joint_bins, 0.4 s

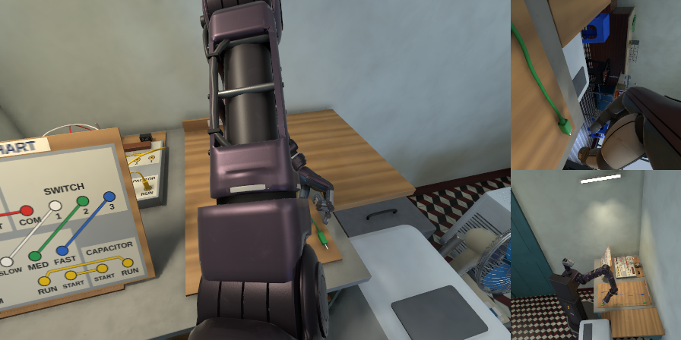R joints -19 131 -79 116 -38 60 -82, -16 -408 64, -15 73 -67, -98 -21 -2, 11, tips 12 23 104, 13 56 105, 5 37 62, -8 34 55, -18 33 50. Torso joints 576. Base. Head -80 42. Camera 64 -86 484, 13 -73 -67, -98 -17 0

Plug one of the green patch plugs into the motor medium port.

120 128 134 131 107 119 129 35 128 128 128 128 128 128 128 128 128 128 128 128 128 128 128 128 128 128 128 128 128
